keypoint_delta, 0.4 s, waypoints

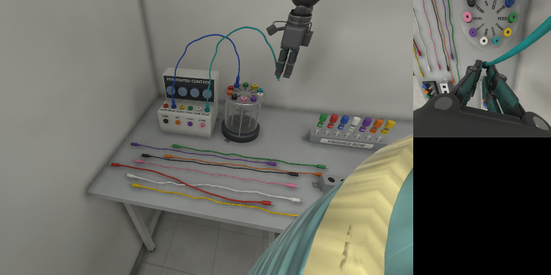R 266 286 682, -1 100 8, 49 -6 87, 12. Base. Camera 602, -1 66 75, 100 1 0

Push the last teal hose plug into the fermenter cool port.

R501514533442487533440490522 B500500500
